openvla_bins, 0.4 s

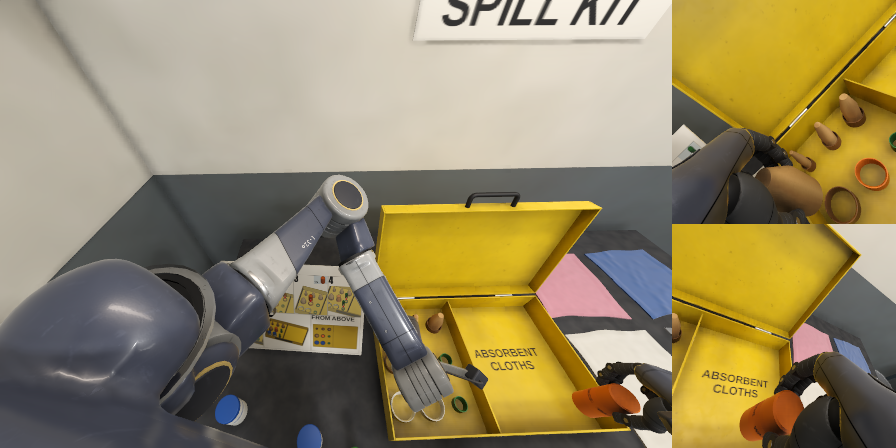R 504 315 404, 0 71 71, 39 -65 65, 35, tips 15 20 124, 24 71 125, 7 70 125, -10 43 56, -22 42 51. L 164 300 562, 0 70 71, -19 70 -69, 41, tips 15 -19 124, 24 -76 125, 6 -75 125, -10 -43 56, -22 -41 51. Base. Head 28 45. Camera 796, 0 -71 -71

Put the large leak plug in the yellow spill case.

128 128 128 128 128 128 54 128 128 128 128 128 128 128 128 128 128 128 128 128 128 128 136 170 167 126 133 132 70 128 128 128 128 128 128 128 128 128 128 128 128 128 128 128 128 128 128 128 128
